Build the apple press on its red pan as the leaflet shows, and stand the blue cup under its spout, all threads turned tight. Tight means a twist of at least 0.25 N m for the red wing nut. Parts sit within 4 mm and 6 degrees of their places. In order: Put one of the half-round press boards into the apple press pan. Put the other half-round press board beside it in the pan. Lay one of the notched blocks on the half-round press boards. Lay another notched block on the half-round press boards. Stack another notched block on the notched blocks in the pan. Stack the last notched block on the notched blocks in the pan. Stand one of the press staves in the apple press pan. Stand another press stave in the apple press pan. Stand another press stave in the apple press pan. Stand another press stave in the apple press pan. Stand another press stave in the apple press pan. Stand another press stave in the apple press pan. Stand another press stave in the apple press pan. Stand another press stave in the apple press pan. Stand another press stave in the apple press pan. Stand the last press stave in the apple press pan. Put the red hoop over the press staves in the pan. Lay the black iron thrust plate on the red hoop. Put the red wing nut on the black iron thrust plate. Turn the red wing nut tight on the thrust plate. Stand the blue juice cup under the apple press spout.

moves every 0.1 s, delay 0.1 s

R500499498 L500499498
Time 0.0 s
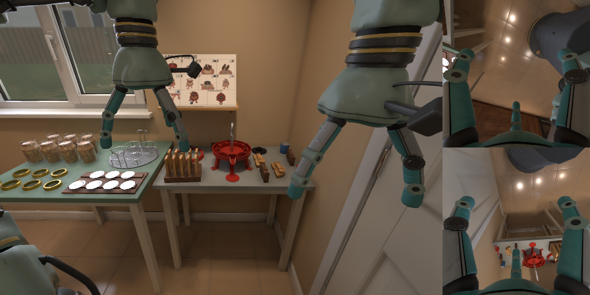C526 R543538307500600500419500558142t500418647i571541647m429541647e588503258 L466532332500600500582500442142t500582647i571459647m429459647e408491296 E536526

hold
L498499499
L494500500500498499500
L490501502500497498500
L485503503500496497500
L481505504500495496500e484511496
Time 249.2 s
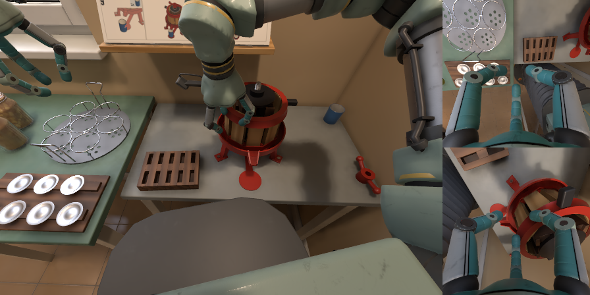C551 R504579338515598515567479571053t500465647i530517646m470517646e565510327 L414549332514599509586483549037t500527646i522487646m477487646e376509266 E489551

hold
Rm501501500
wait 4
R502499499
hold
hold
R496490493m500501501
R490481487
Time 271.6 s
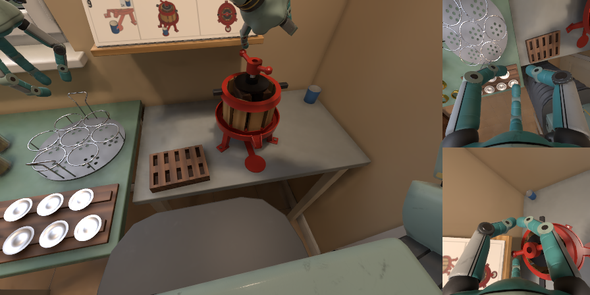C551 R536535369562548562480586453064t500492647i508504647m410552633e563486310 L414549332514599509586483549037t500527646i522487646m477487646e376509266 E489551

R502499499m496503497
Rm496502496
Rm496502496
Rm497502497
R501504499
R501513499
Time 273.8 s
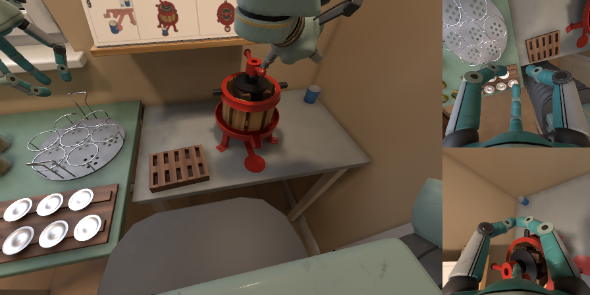C551 R548546361562548562480586453071t500492647i508504647m404560627e574489310 L414548332514599509586484549037t500527646i522487646m477487646e375509266 E489551

R463499510m499501498
R470499523m496495498
R482499532m496493500
R496499538m498491502
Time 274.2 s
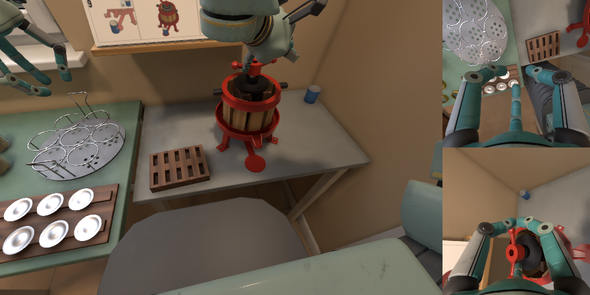C551 R537546368562548561480586452070t500492647i508504647m404556627e563490314 L414549332514599509586483549037t500527646i522487646m477487646e376509266 E489551

R511500536m496492500
R525500531m496494500
R535500519m496498498
R540500505m499504498
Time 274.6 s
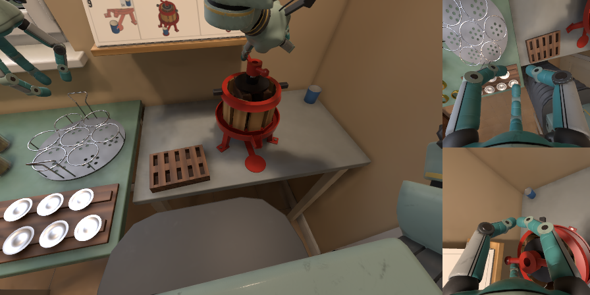C551 R542547377562549561480586452072t500492647i508504647m397552625e568494316 L414549332514599509586483549037t500527646i522487646m477487646e376509266 E489551

R539499490m504507500
R534500477m502508497
R523500467m502508498
R509500461m501509496
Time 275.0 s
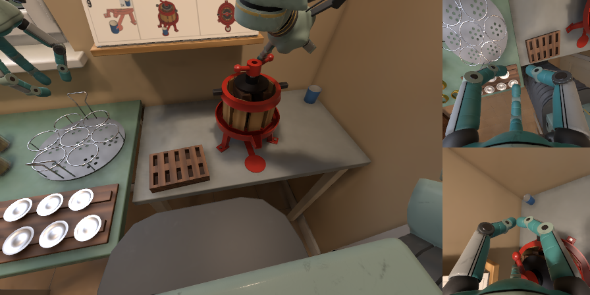C551 R553547372562549562479586453071t500492647i508504647m401557626e579493312 L414549332514599509586483549037t500527646i522487646m477487646e376509265 E489551

R494500462m501508496
R480501466m501505498
R469500476m501500500
R462499489m499493503
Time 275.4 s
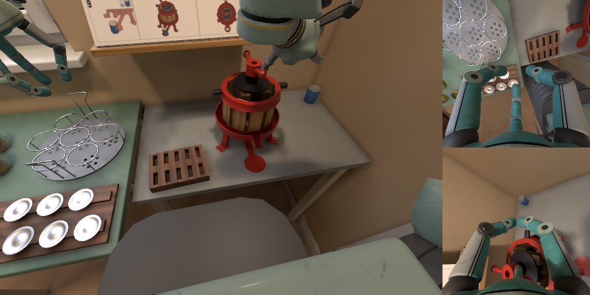C551 R549547361562548562480586453071t500492647i508504647m404562625e575489310 L414548332514599509586484549037t500527646i522487646m477487646e376509266 E489551

R462499504m498492502
R466499518m498491502
R476499529m496492499
R489499536m496493499
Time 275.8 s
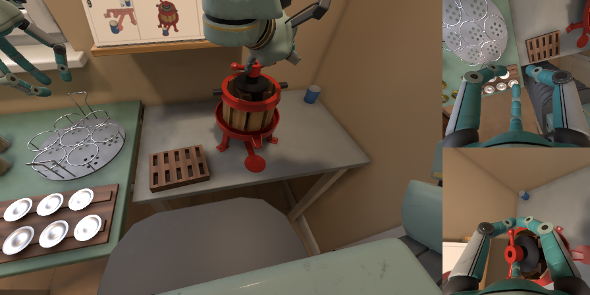C551 R537547366562548561480586452068t500492647i508504647m404551630e563490314 L414549332514599509586483549037t500527646i522487646m477487646e376509266 E489551

R505500537m496498498
R520500534m498504497
R524500525m501509497
R519500513m501509497
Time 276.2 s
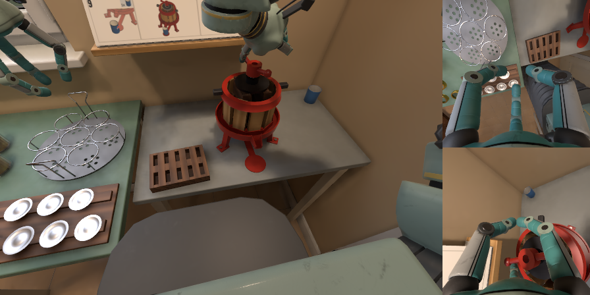C551 R541548376562549561480586452070t500492647i508504647m402553628e566494316 L414549332514599509586483549037t500527646i522487646m477487646e376509266 E489551

R509499504m501509496
Rm500508496
Rm500502499
Rm497498499
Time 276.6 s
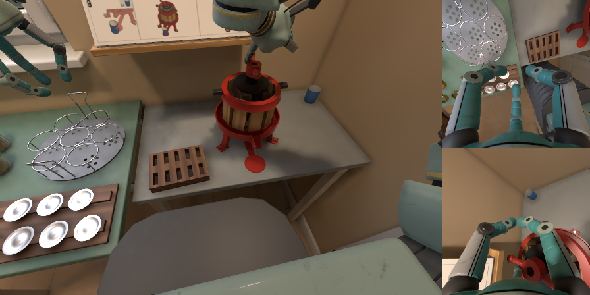C551 R542548378562549562480586453072t500492647i508504647m404562625e567494316 L414549332514599509586483549037t500527646i522487646m477487646e376509266 E489551

R503499499m498495501
R515499498m499495502
R528499495e525505497
R535500487m501498502
